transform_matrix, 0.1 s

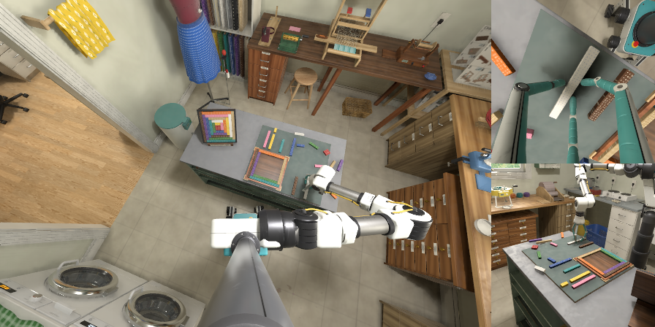R 290 -442 27, 0 0 -100, 34 94 0, 39, tips 0 -26 200, 22 12 200, -23 13 200. Base. Camera 30 -13 1165, 36 0 -93, -1 -100 -1
matrix: -0.940 0.340 -0.001 0.290 0.340 0.940 0.001 -0.442 0.002 0.001 -1.000 0.027; gripper: 0.039; thumb: 0.000 -0.026 0.200; index: 0.022 0.012 0.200; middle: -0.023 0.013 0.200
base: 0.000 0.000 0.000

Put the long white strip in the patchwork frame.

matrix: -0.940 0.340 0.000 0.290 0.340 0.940 0.001 -0.441 0.001 0.001 -1.000 0.025; thumb: 0.000 -0.025 0.200; index: 0.023 0.013 0.200
